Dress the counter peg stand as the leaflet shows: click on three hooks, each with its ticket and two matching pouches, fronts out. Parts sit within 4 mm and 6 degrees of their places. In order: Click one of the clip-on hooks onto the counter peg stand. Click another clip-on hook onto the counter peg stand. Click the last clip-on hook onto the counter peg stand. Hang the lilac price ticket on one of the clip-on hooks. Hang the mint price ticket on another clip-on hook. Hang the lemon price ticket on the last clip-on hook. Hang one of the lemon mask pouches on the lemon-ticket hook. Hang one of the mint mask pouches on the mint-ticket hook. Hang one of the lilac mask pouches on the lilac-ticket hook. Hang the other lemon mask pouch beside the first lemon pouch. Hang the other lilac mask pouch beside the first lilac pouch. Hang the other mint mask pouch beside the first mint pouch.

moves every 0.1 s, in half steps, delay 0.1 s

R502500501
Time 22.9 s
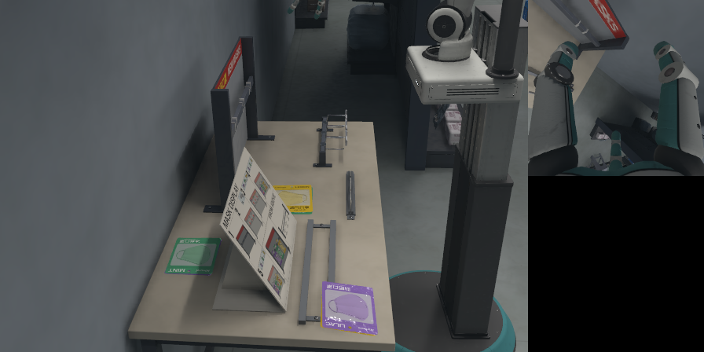C529 R529616784452573549540468586158t500410647i586472647m553573647r447573647l414472647e643536709

Ri502499499l498499499
Ri510497495l490497495
Ri519494489l481494489
Ri518494489l482494489
Ri516495489l484495489
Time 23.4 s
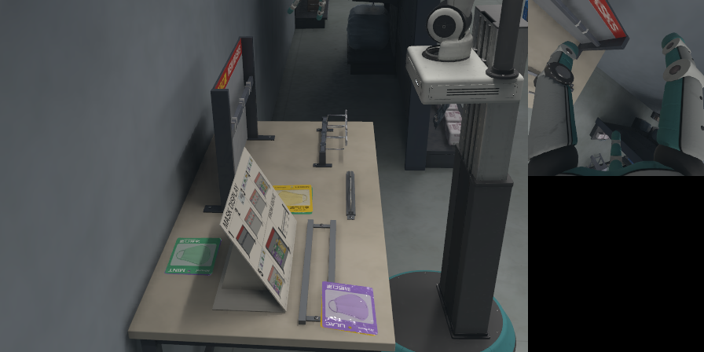C529 R529616784452573549540468586158t500410647i601467638m553573647r447573647l399467638e643536709

Ri511496491l489496491
Ri507498494l493498494
R502498501
hold
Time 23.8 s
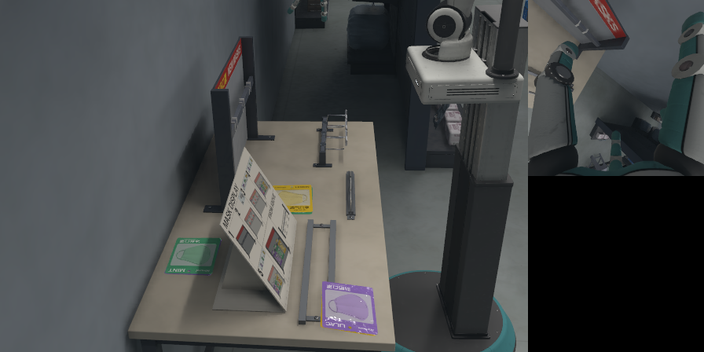C529 R529616784452573549540468586158t500410647i612464629m553573647r447573647l388464629e643536709

B496498500
B486491500
B473483500
B463478500
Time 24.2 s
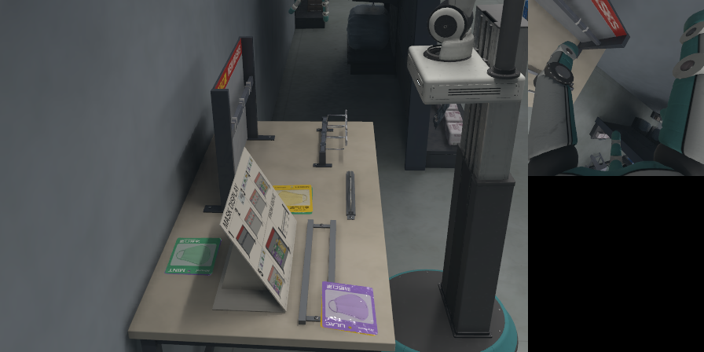C529 R533616786453573549539468586158t500410647i612464629m553573647r447573647l388464629e649536712

B459476501
B462477501
B471482500
B484490500
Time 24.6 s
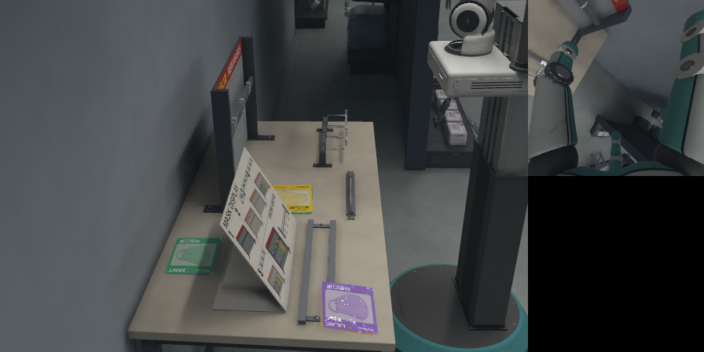C529 R552616796452573548540469586158t500410647i612464629m553573647r447573647l388464629e665536720

hold
hold
hold
hold
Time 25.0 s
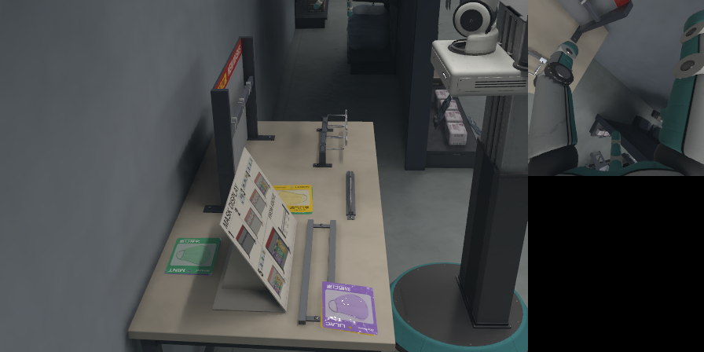C529 R551616796452573549539468586158t500410647i612464629m553573647r447573647l388464629e666536721

hold
hold
hold
hold
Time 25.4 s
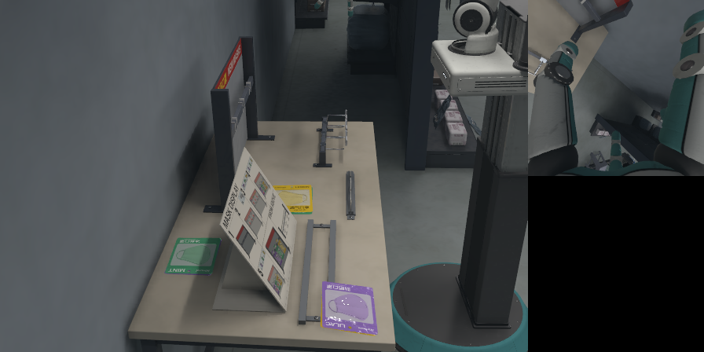C529 R552616796452573549539468586158t500410647i612464629m553573647r447573647l388464629e666536721

R504518488502496494500t500502500m499499500r501499500
R509540477504490488500t500505500m497496500r503496500
R513558468507484480500t500508500m495493500r505493500
R515568462509480477500t500510500m494492500r506492500
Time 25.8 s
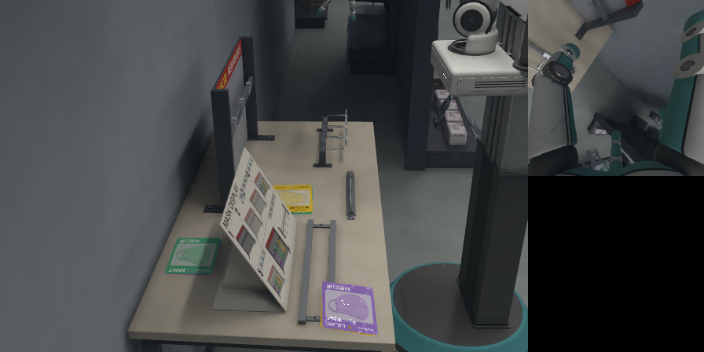C529 R554624792455576548530463588153t500416647i612464629m550568647r451568647l388464629e666536722

R515572459510478475500t500510500m494492500r506492500
R514570461511476474500t500508500m494492500r506492500
R512568462511474474500t500505500m494492500r506492500
R513566465511474474500t500505500m494491500r506491500
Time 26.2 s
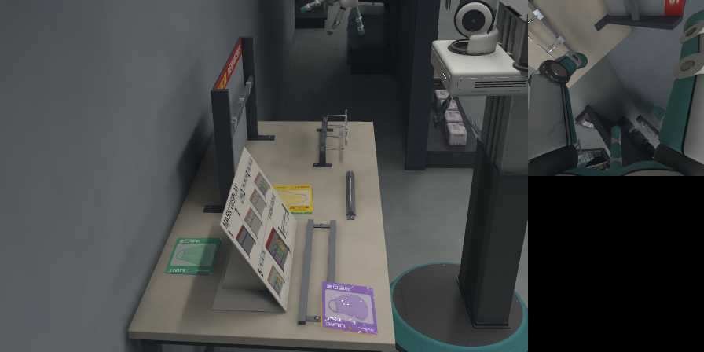C529 R556639783462579547506451587128t500427647i612464629m542558647r458558647l388464629e661535724

R513564468512474477500t500506500m494491500r506491500
R512562469512474477500t500507500m494491500r506491500
R512560469512474477500t500508500m493491500r507491500
R511560471512472477500t500508500m493491500r507491500
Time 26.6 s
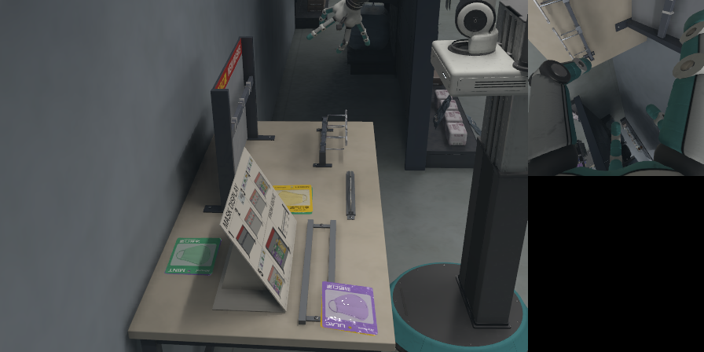C529 R559653776467581548480444581105t500435647i612464629m534547647r466547647l388464629e654536726

R511560474511472478500t500508500m493491500r507491500
R511558474511472478500t500508500m493491500r507491500
R511558474511472478500t500508500m493491500r507491500
R511558474511470478500t500509500m493490500r507490500
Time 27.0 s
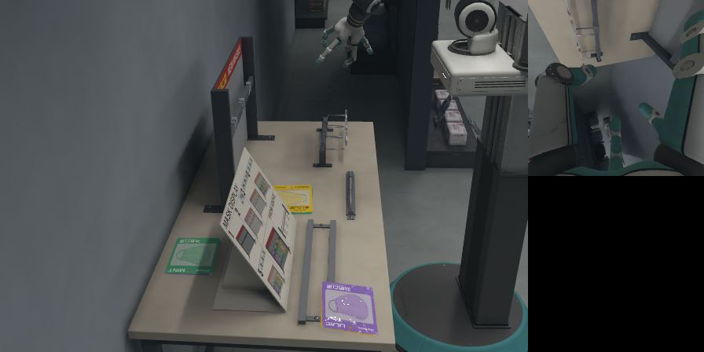C529 R561666770471582549454443568080t500445647i612464629m526536647r474536647l388464629e645537727

R511558474510470480500t500510500m493490500r507490500
R510560475510470480500t500511500m493490500r507490500
R510560475510470480500t500511499m493490499r507490499
R512562477508470479500t500511499m493491499r507491499
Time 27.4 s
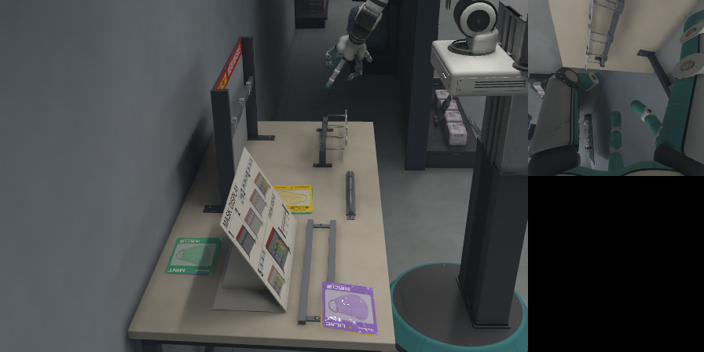C529 R563681763473583549429448548049t500460647i612464629m517523647r483523647l388464629e633540727

R512564477508470479500t500511500m497495500r503495500
R509566477507470480500t500511500m497496500r503496500
R509568477505468479500t500511500m497496500r503496500
R512572477505468479500t500511500
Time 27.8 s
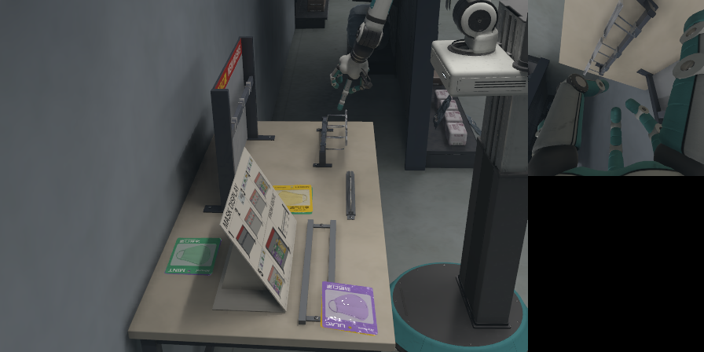C529 R565694759475584548415458530032t500473647i612464629m513518647r487518647l388464629e618547726

R511580478505470479500t500507497i499500501m495493497r505493497l501500501
R510584480502470480500t500501500i501500500m500499500r500499500l499500500
R509582484501474481500t500501500
R508574489500480486500t500507498i498501502m497496498r503496498l502501502
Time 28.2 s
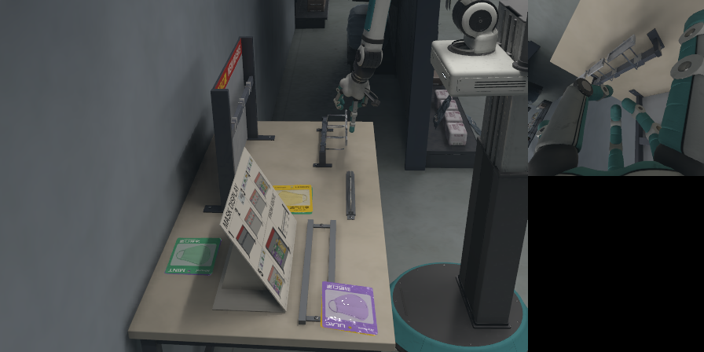C529 R567712754478586545405471509024t500478646i613463629m511515646r489515646l387463629e602558725

R503560495500486490500t500500501i499500500m501501501r499501501l501500500
R503544500499492494500t500499502i502499498m501502501r499502501l498499498
R503522502500496497500t500497502
R504506501
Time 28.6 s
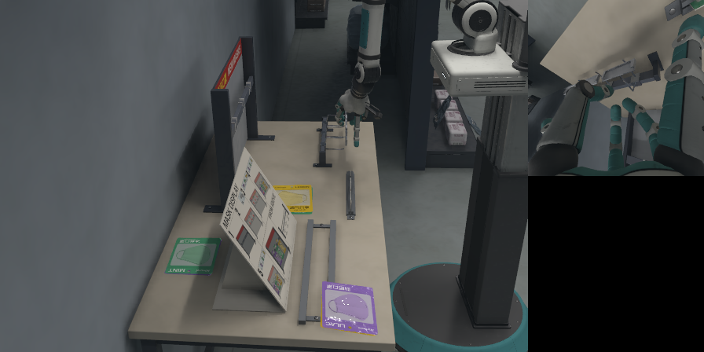C529 R567723753480588544403477502024t500479647i612464630m512516647r488516647l388464630e594567725

R502498501i501500499l499500499
hold
hold
hold
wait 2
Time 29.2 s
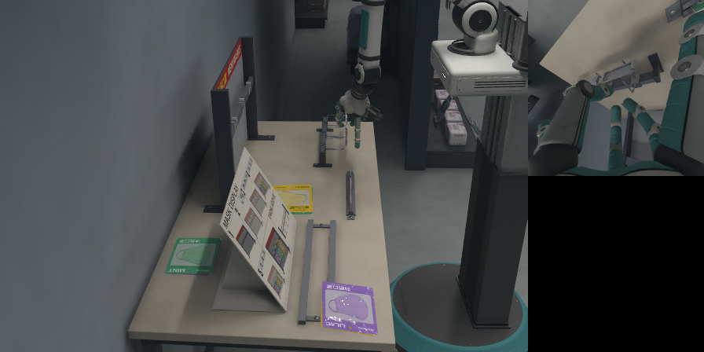C529 R567722753480588544403477502025t500479647i612464630m512516647r488516647l388464630e594567725

hold
R503496502
hold
R503498502
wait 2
R502524504t500504500m498497500r502497500
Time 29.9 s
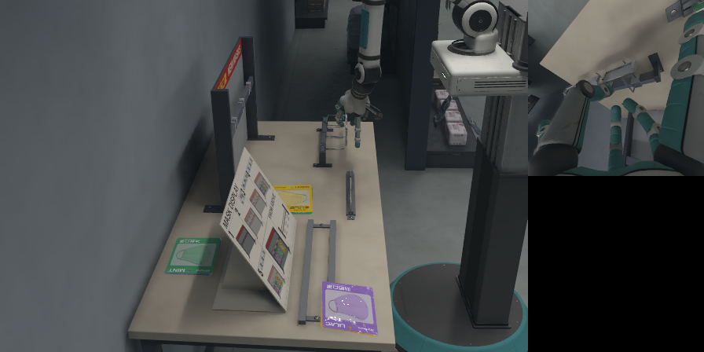C529 R567722753480588544403477502025t500479647i612464629m512516647r488516647l388464630e594566725

R502546504t500506500m497496500r503496500
R500554503m497495500r503495500
R500550503t500506500m496495500r504495500
R503542502t500506500m496495500r504495500
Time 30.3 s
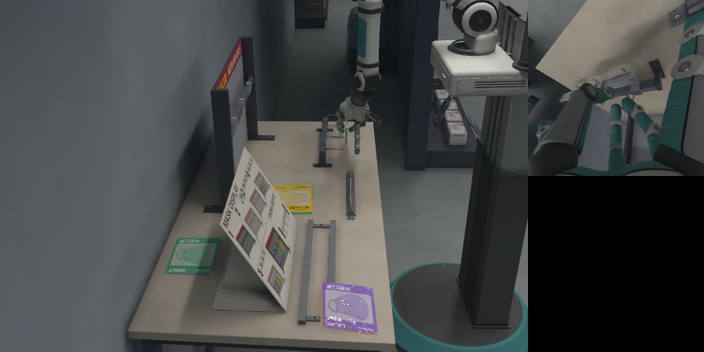C529 R567732753480588544403477502015t500485647i613464629m509512647r491512647l387464629e587577726

R503530502t500506499m496495499r504495499
R502514501t500506499m496495499r504495499
R502504501t500505500m495494502r505494502
Rt500499500
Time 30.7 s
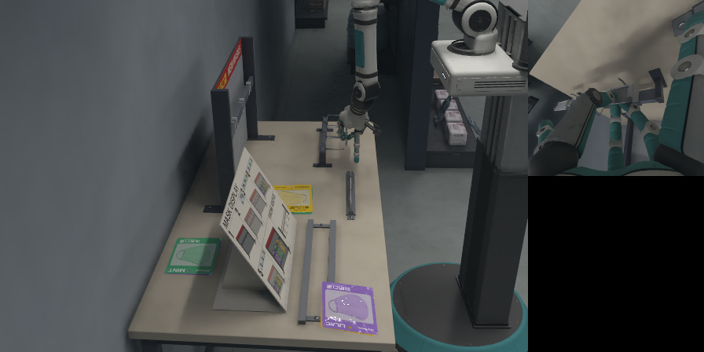C529 R567737754480587544403476502003t500491647i613464629m506508648r493508648l387464629e584580726

R503504502t500508495i498500502m494493493r506495494l502500502
Rt500516489i495501504m489487486r510488486l505501504
Rt500521484i494502505m486484481r514485481l506502505
R505500503t500520486i494502505m488485485r514484483l506502505
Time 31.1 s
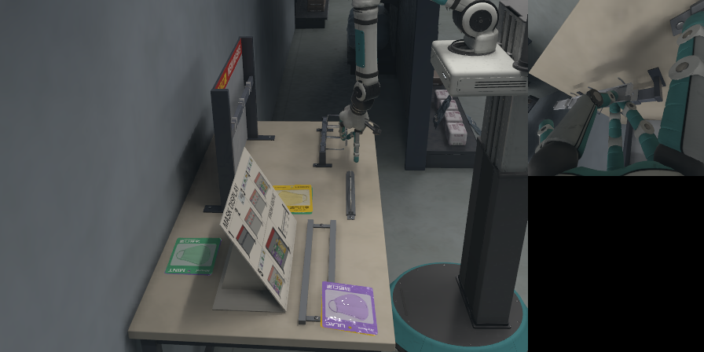C529 R567737753479587544403476502000t500494645i608465633m505506648r494507648l392465633e584580726

R503480502t500519487i494502505m488483486r515483485l506502505
R502454501i494502505l506502505
R501428498500498503500t500518488i494502504r514482485l506502504
R496414495505496503500i494502504l506502504
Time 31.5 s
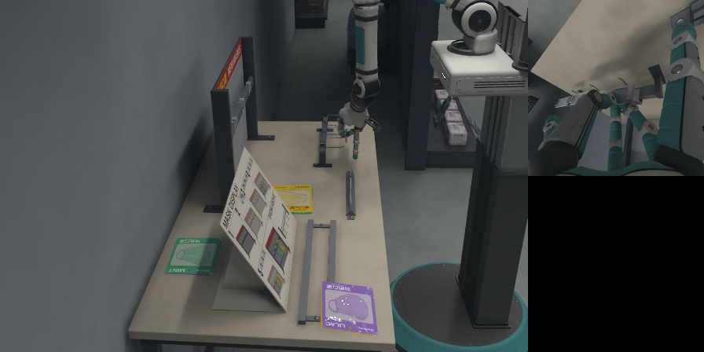C529 R567728753479587544403476501000t500495645i601467639m506507648r494507647l399467639e590572726

R485408487510492507500
R472406477515490510500i495502503r515481484l505502503
R461410469515490510500
R452416463515490510500
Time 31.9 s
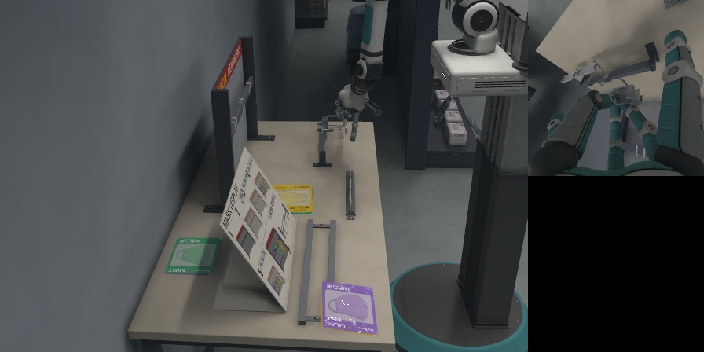C529 R562711750471582549405471494000t500495645i596469642m506507648r494507647l404469642e602558719

R449420461516492509500i496501502m488483487l504501502
R446424459516494509500
R441426455513496507500
R439430454511498505500i498501501r515481483l503501501
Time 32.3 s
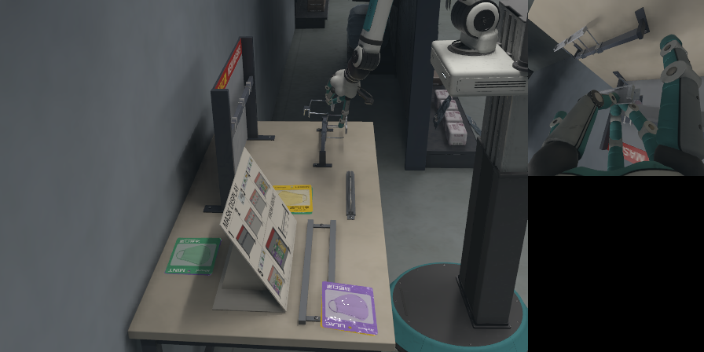C529 R548692739463574556407466484000t500495645i592470644m506507648r494507647l408470644e611552713

R438432453509502504500
R436436452506504502500
R432438451502506501500i498500501m489483487r516481482l501500500
R430440450500508500500
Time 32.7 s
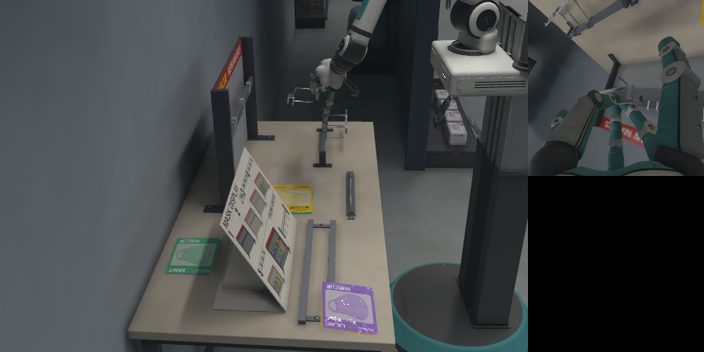C529 R536679730463571560408465484000t500495645i591471645m506507648r494507647l411471645e614551709

R429444449497508498500
R428448446494508498500
R427450448490508497500
R425454446486506495500
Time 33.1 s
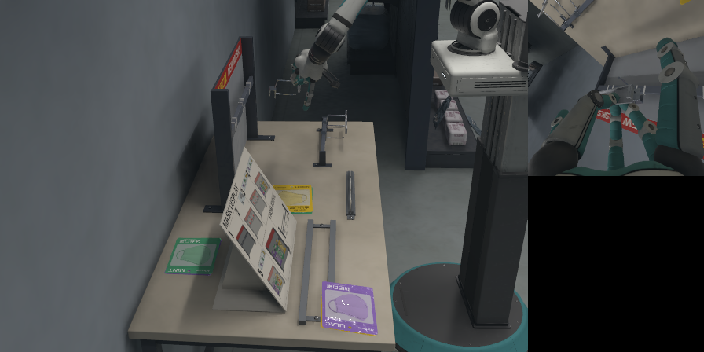C529 R520668718468573560406466491000t500495645i589471645m506507648r495507647l411471645e611554705

R424460445484504496500m489484488r516480482
R422468444484504496500
R422482444484502496500
R424498445484500496500
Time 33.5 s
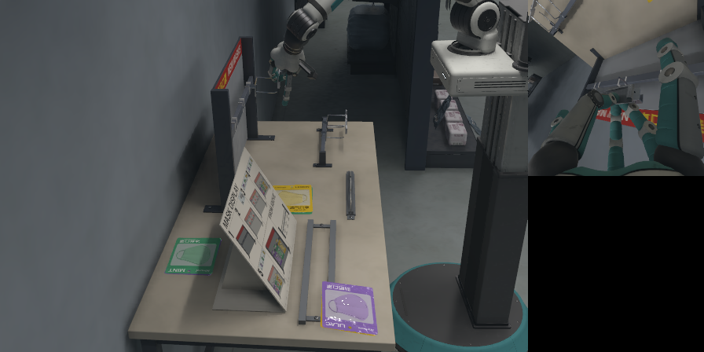C529 R501660703474582551404471499000t500495645i589471645m506507648r495507647l411471645e602562702

R439522458485498494500
R460540474489498492500
R479542488493498493500m489485489r517479481
R492536497496500495500
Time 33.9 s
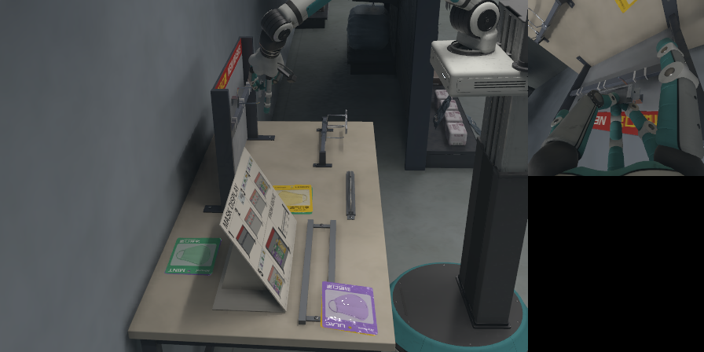C529 R491667696479587544403476501000t500495645i589471645m506507648r495507647l411471645e593573700

R502520501
hold
R503496502
hold
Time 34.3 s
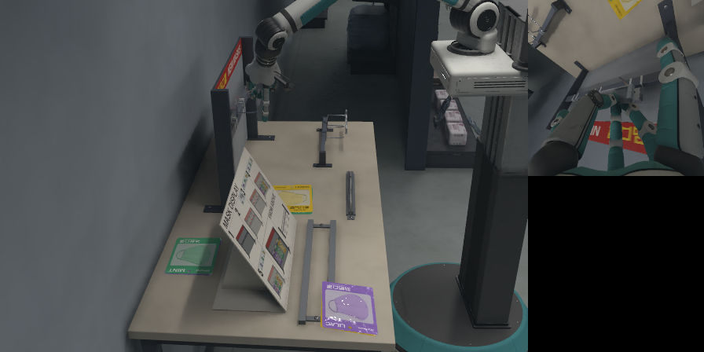C529 R490671695480588544403478501000t500495645i589471645m506507648r495507647l411471645e592575699

hold
hold
Rt501517488m490485489r517479479
hold
hold
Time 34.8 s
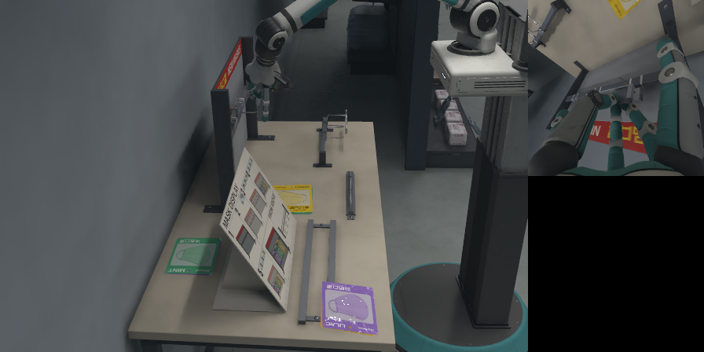C529 R490671695480588544403478501000t500495645i589471645m506507648r495507647l411471645e592575699

hold
R502514504503502502500
R504528505505506506500
R503532502
R502524501t501517488m490486490r518479479
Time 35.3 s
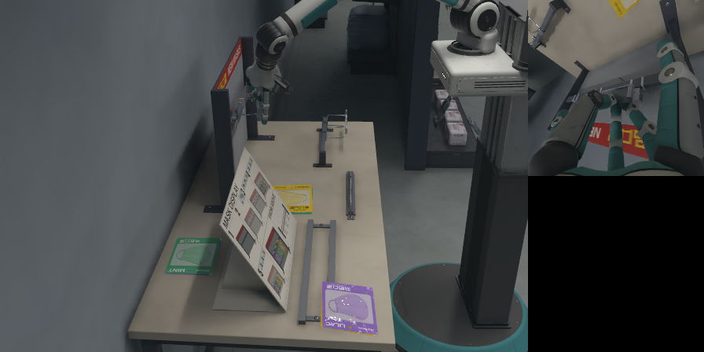C529 R490675696479586546403475503000t500495645i589471645m506507648r495507647l411471645e590578698

R502518501
R500514503
R502516504
R502520504
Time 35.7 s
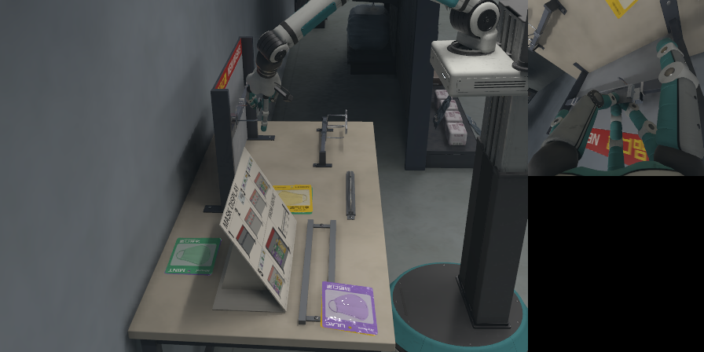C529 R490679696479586546403475503000t500495645i589471645m507507648r495507647l411471645e589580698

R503520502
R502516501t501517488m490487490r518478478
Rt501517488
R503500502t501517488
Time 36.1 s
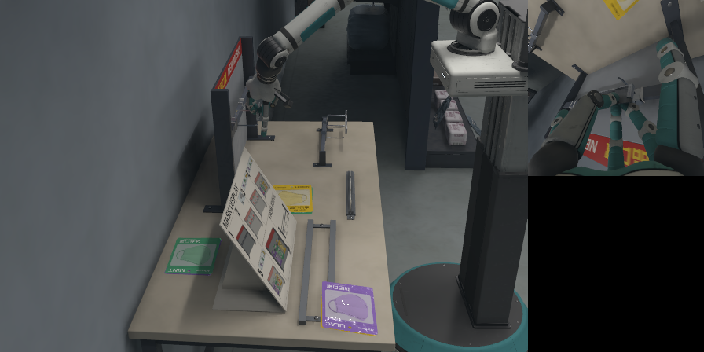C529 R490684696479586546403475503000t500495645i589471645m506507648r495507647l411471645e588582698

R503498502t501517488
Rt501517488
R500500503t501517489m490487491
R489510505t502517489
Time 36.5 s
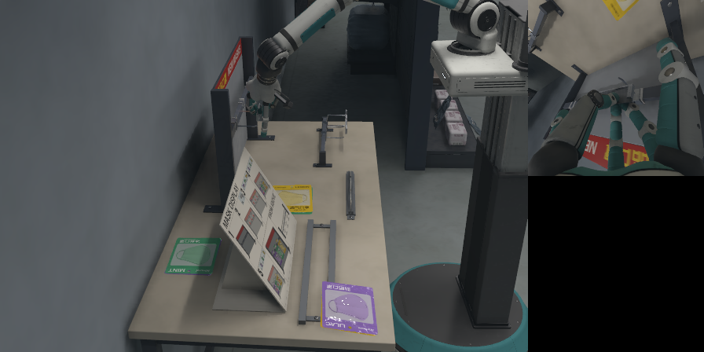C529 R489684696479586546403475503000t500495645i589471645m506507648r495507647l411471645e588582697

R477522505t502518488
R465530507t500520486m486483485r513484486
R459538510
R460538511
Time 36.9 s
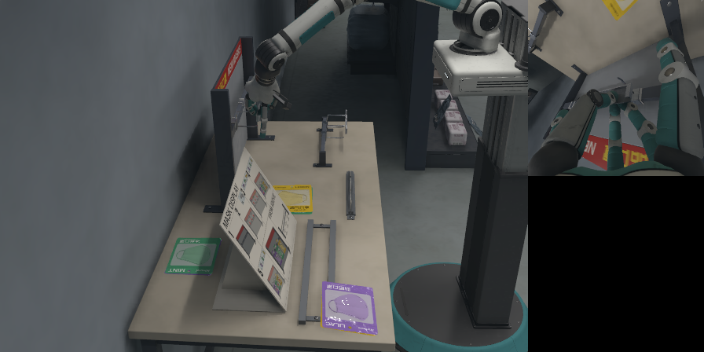C529 R488684696480586547403475504000t500490647i589471645m504503646r493503646l411471645e585588697

R466536510t500526483m489488488r515488489
hold
hold
R490520510
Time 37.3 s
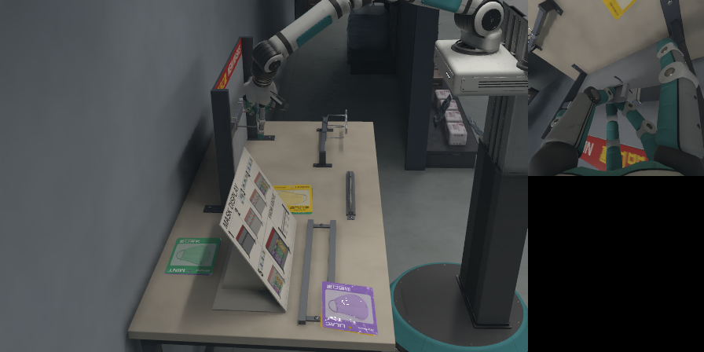C529 R487685695481586547403477504002t500485649i589471645m503499643r491499644l411471645e584591697

R506508509
R513500507
R517494507
R514492508
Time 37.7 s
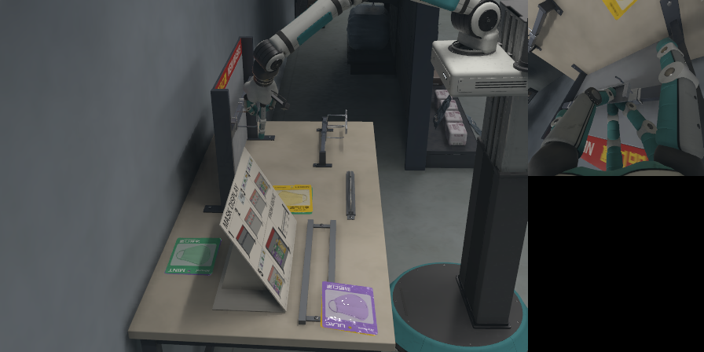C529 R488684695480586547403476503000t500488648i589471645m504502645r493502646l411471645e587583697

Rt500524484m487486486r513486487
Rt500523485m486484485
hold
Rt500516490m489487488r509488490
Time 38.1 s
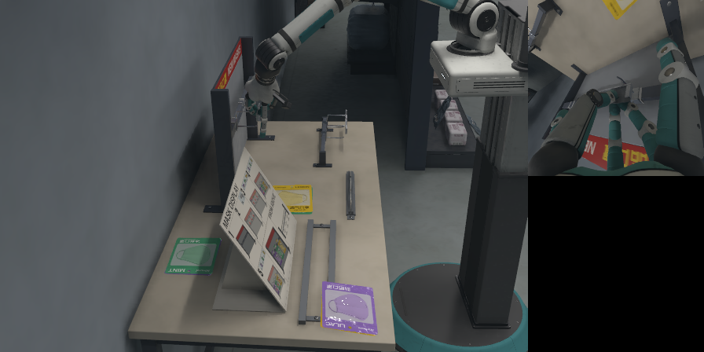C529 R489684696479586546403475503000t500491647i589471645m505504646r494505646l411471645e588582698

R509496504t500505497m496495496r503495497
Rt500499500m500499500r500499500
Rm500500499r500500499
R508494503t500498500m500499499r499499499
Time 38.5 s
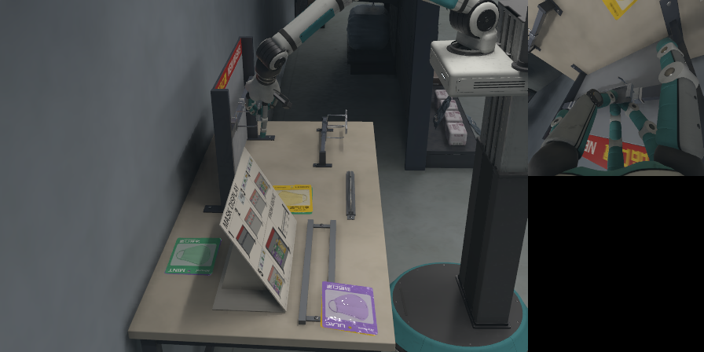C529 R489684696479586546403475503003t500490647i589471645m507507648r494507648l411471645e588581698

R506478502t500498500m500499498
R504460501t500496500i502500499m500500498r498500498l498500499
R504442501t500494500i509497495m502503498r497504499l491497495
R503438502t500492500i513496492m504508500r496508500l487496493
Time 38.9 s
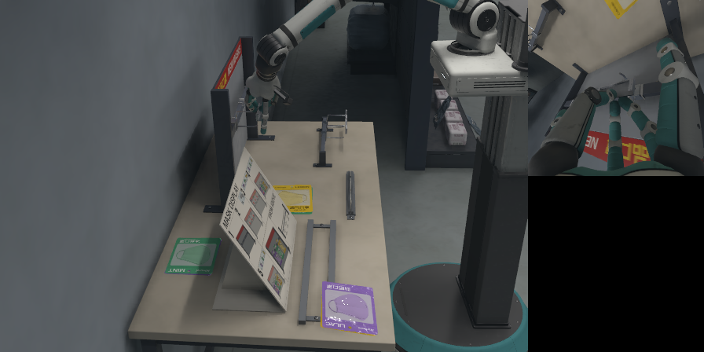C529 R490678696479586546403475503007t500487647i590471645m508507646r492507646l410471644e590578698

R502460504i516495489m504508501r496508501l483495490
R500486503i513496491l489496492
Ri510497492r499503500l491497492
Ri506498495l494498495
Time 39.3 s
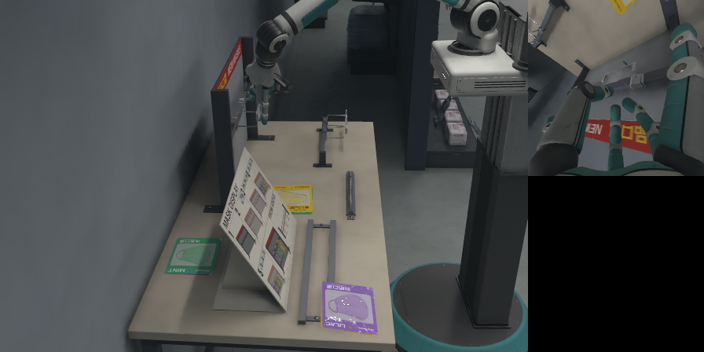C529 R490671696479586546403475503023t500480647i608465633m512515647r488515647l394465635e591576699

Rm500501500r500501500l495498496
Rt500500499i504499496
Ri503499497
Ri503499497
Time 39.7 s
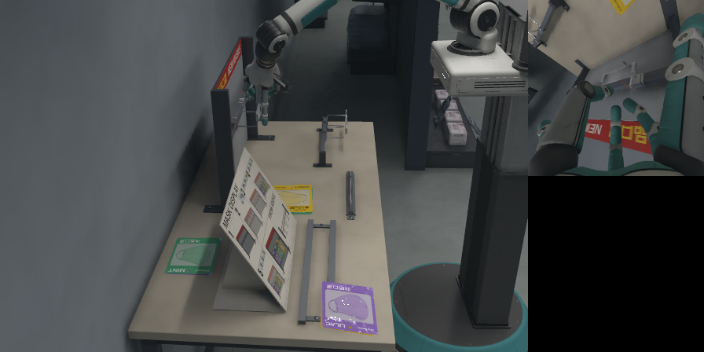C529 R489671696479586546403475503024t500480646i611464631m512516647r488516647l388463630e591576699

R505494503502500501500l499500499
R508474506504500505500l499500499
R512454511504498508500
R530440527507498510500
R549442548512498511500
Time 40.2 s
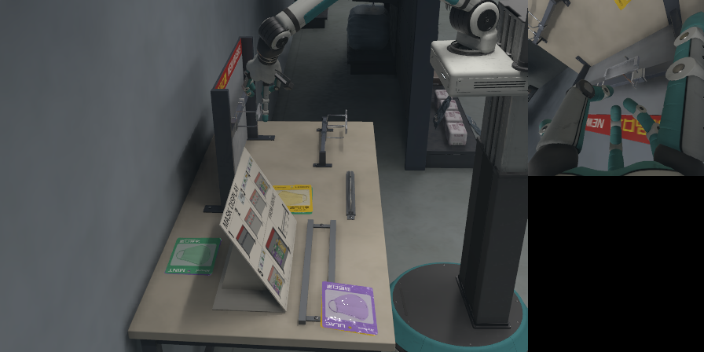C529 R491665697475584548404471502024t500480646i612464630m512516647r488516647l389464631e596569700

R567458565515498510500
R577482575517498507500
R579500579518496506500
R577512578519494504500
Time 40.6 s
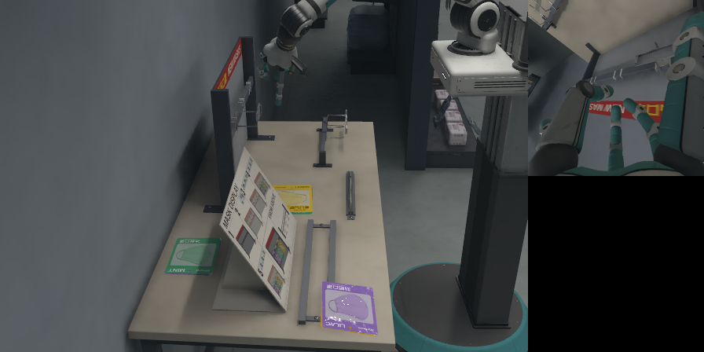C529 R507658714468575558407464495024t500480646i612464630m512516647r488516647l389464631e608555705

R577520578518494503500
R578528576513492502500
R578532576510492503500
R577536578509492501500
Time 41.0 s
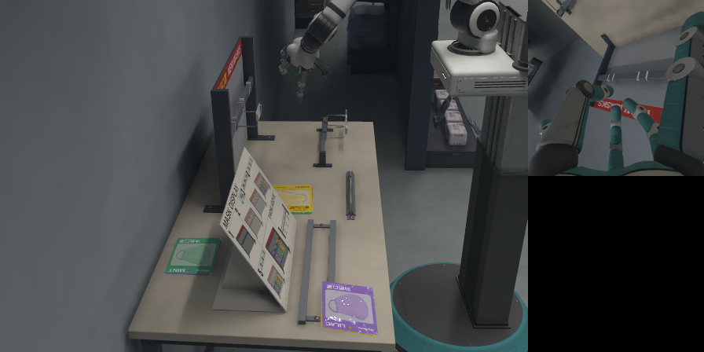C529 R523664730462568563408463485024t500480646i612464630m512516647r488516647l389464631e616549711

R574540575506492499500
R572544574501492498500
R574548572498494499500
R572550571495498497500
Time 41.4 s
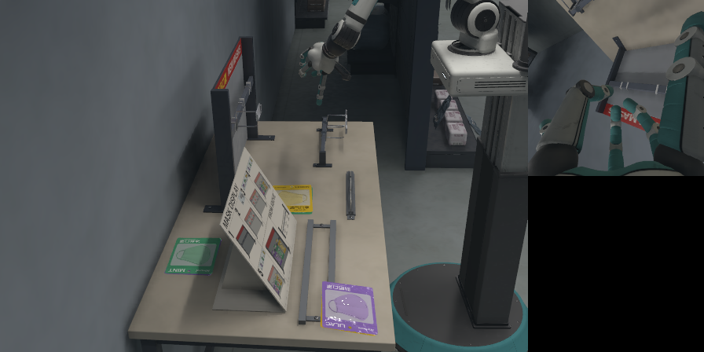C529 R537672744459566562409463479024t500480646i612464630m512516647r488516647l389464631e619546717

R569552569494500495500
R566556569491502496500
R567560568487506493500
R564564565486508492500
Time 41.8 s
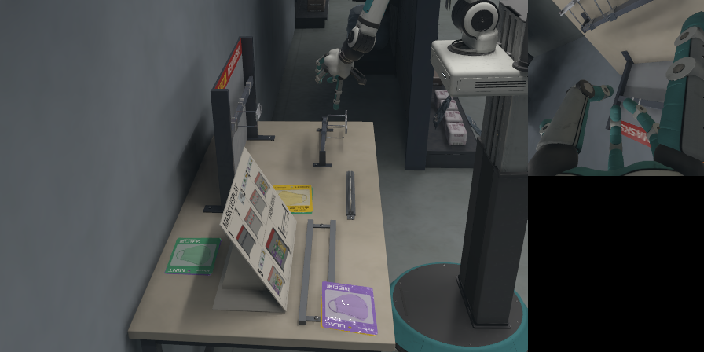C529 R553686760462572558408466483024t500480646i612464630m512516647r488516647l389464631e617547724

R559568562484510491500
R558574559484512491500
R552578555484512491500
R545582547484512491500
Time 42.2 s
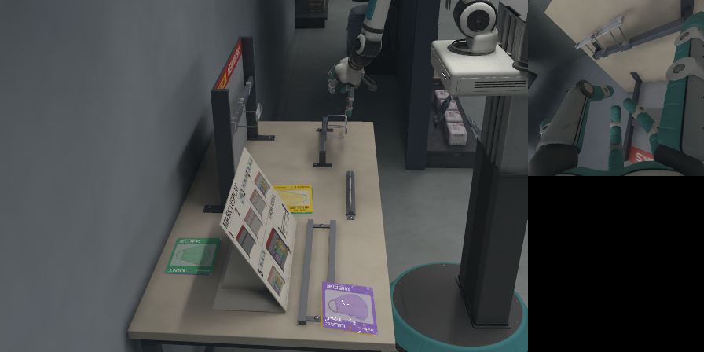C529 R564701771470580552405470493024t500480646i612464630m512516647r488516647l389464631e609554735

R534578534484510491500
R524572522489506492500
R512558514492502494500
R506542505495502497500
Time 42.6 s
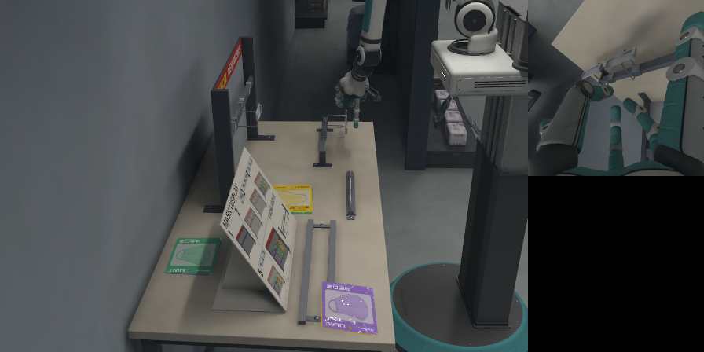C529 R570719778479587545403476501024t500480646i612464630m512516647r488516647l389464631e600564745

R504522501
hold
hold
hold
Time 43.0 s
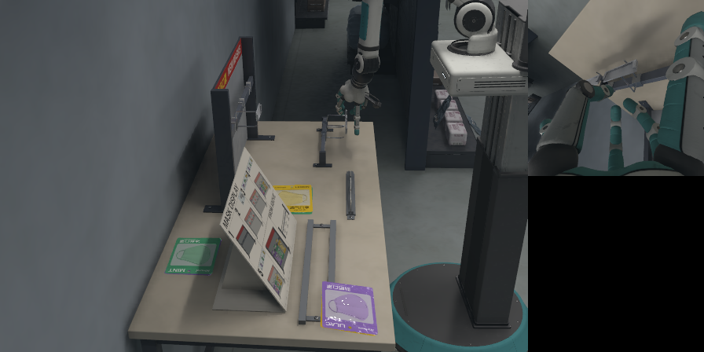C529 R570722778480587545403476502024t500480646i612464630m512516647r488516647l389464631e598567745

hold
hold
hold
R500524500497498500500t500503500i501500499m498497500r502497500
R499548502t500504500m497496500r503496500
